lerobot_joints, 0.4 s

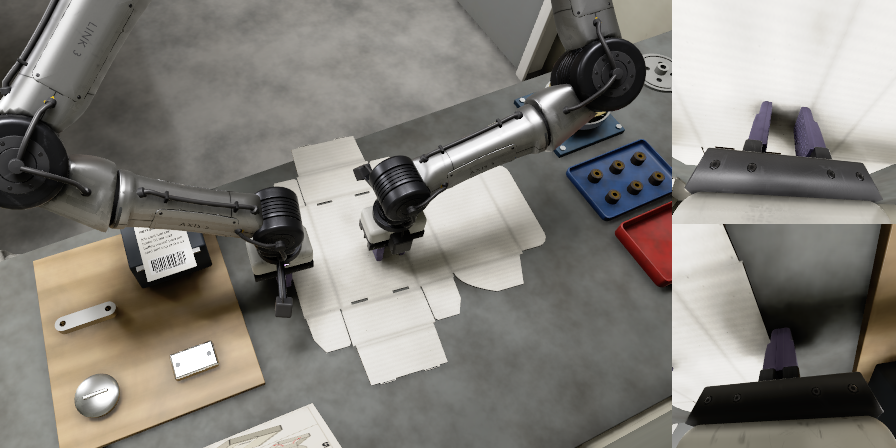R joints 47 55 -103 115 43 -62 -97, 303 -262 12, 0 -1 -100, -14 -99 1, 0. L joints 51 5 -104 89 50 -76 87, 328 -76 15, 0 0 -100, 14 99 0, 30. Torso joints 469. Base. Camera 715 -378 866, -46 24 -85, 43 90 2
{"right_j1.pos": 47.4, "right_j2.pos": 54.8, "right_j3.pos": -102.6, "right_j4.pos": 114.7, "right_j5.pos": 42.7, "right_j6.pos": -62.1, "right_j7.pos": -96.6, "right_grip.pos": 0, "left_j1.pos": 51.3, "left_j2.pos": 4.9, "left_j3.pos": -103.7, "left_j4.pos": 89.4, "left_j5.pos": 50.3, "left_j6.pos": -75.9, "left_j7.pos": 86.5, "left_grip.pos": 32, "t1.pos": 469.2, "forward.pos": 0.0, "left.pos": 0.0, "turn_left.pos": 0.0}

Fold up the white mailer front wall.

{"right_j1.pos": 47.7, "right_j2.pos": 54.1, "right_j3.pos": -102.2, "right_j4.pos": 115.6, "right_j5.pos": 42.7, "right_j6.pos": -63.3, "right_j7.pos": -95.7, "right_grip.pos": 0, "left_j1.pos": 50.7, "left_j2.pos": 4.8, "left_j3.pos": -104.0, "left_j4.pos": 88.3, "left_j5.pos": 50.1, "left_j6.pos": -75.0, "left_j7.pos": 86.1, "left_grip.pos": 32, "t1.pos": 467.7, "forward.pos": 0.3, "left.pos": 0.0, "turn_left.pos": 0.0}
